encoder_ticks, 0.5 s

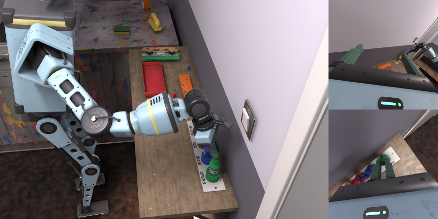R joints 64 65 -33 71 -123 85 27, 520 -642 1051, 32 -22 -92, -54 -84 1, 13. L joints 85 75 -55 126 91 -25 -165, 473 211 1313, 68 -73 -11, -72 -68 13, 110. Torso joints 505. Base. Camera 178 -1293 1898, 18 72 -68, 97 -24 0
2771,2783,1669,2853,646,3015,2359,13,3016,2905,1419,3477,3079,1769,173,110,505,0,0,2048

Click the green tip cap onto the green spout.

2761,2765,1661,2812,650,2998,2342,0,3020,2897,1418,3475,3068,1763,183,110,505,0,0,2048
